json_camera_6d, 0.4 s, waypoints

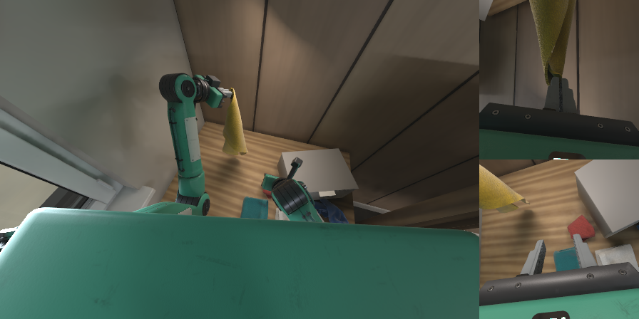R 135 76 630, 2 -10 99, 96 27 1, 45. L -45 -241 582, 56 -27 78, -68 -69 25, 2. Base. Head 3 58. Camera 1703, 0 -53 -85
{"right": {"position": [0.135, 0.076, 0.630], "rotation": [0.268, -0.958, -0.102, 0.963, 0.269, 0.013], "gripper": 0.045}, "left": {"position": [-0.045, -0.241, 0.582], "rotation": [-0.470, 0.677, 0.566, -0.683, -0.685, 0.253], "gripper": 0.002}, "base": [0.000, 0.000, 0.000], "head": [0.052, 1.012]}

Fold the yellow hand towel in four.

{"right": {"position": [0.135, 0.076, 0.630], "rotation": [0.269, -0.958, -0.103, 0.963, 0.269, 0.013], "gripper": 0.045}, "left": {"position": [-0.045, -0.241, 0.581], "rotation": [-0.468, 0.678, 0.566, -0.684, -0.684, 0.254], "gripper": 0.000}, "base": [0.000, 0.000, 0.000], "head": [0.050, 1.011]}
